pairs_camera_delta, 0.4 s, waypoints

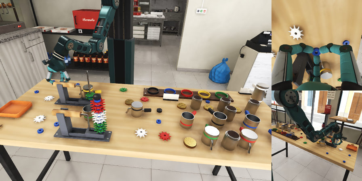R -442 -39 931, -4 86 50, 78 -29 56, 19, tips 0 -19 135, 15 8 136, -15 8 136. Base. Camera 521, 3 -86 -51

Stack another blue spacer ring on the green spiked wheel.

position x=+86 y=-78 z=-100 rotation rx=+0.5 ry=+0.2 rz=+0.1 grip=-15 thumb thumb_x=+0 thumb_y=+3 thumb_z=-2 index index_x=-6 index_y=-4 index_z=-5 middle middle_x=+6 middle_y=-4 middle_z=-5
